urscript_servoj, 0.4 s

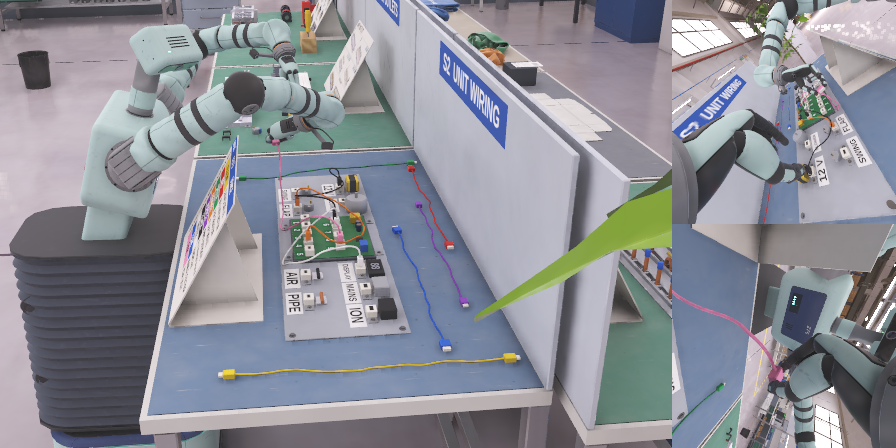R joints 140 44 -122 86 -16 102 -34, 441 25 997, -19 80 -57, -97 -22 1, 7, tips 12 27 105, 12 55 106, 6 38 54. L joints 136 99 -99 107 -54 70 121, 491 231 1056, 5 -21 -98, -35 91 -22, 20, tips 13 -17 105, 13 -62 105, 5 -37 63. Torso joints 121. Base. Camera 431 -1953 1660, 7 91 -42, 100 -9 -2
servoj([2.4494, 0.7719, -2.1374, 1.5044, -0.2838, 1.7840, -0.5886]) # right
rq_move(233) # right
set_thumb([0.012, 0.027, 0.105]) # right
set_index([0.012, 0.055, 0.106]) # right
set_middle([0.006, 0.038, 0.054]) # right
servoj([2.3770, 1.7306, -1.7315, 1.8750, -0.9432, 1.2139, 2.1065]) # left
rq_move(193) # left
set_thumb([0.013, -0.017, 0.105]) # left
set_index([0.013, -0.062, 0.105]) # left
set_middle([0.005, -0.037, 0.063]) # left
set_torso([0.121])
set_base([0.000, 0.000, 0.0000])

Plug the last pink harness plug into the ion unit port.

servoj([2.4497, 0.7684, -2.1367, 1.5022, -0.2821, 1.7829, -0.5866]) # right
rq_move(255) # right
set_thumb([0.013, 0.035, 0.102]) # right
set_index([0.013, 0.046, 0.104]) # right
set_middle([0.006, 0.037, 0.053]) # right
servoj([2.3755, 1.7333, -1.7322, 1.8738, -0.9420, 1.2157, 2.1020]) # left
rq_move(192) # left
set_thumb([0.012, -0.017, 0.105]) # left
set_base([0.000, -0.115, -0.0007])
